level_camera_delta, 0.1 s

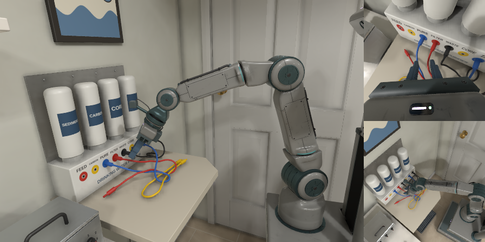R -185 315 691, -61 80 -2, -4 0 100, 30. Base. Camera 424, -2 29 96, 100 6 0

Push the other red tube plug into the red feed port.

R490512458500483498500 B500500500
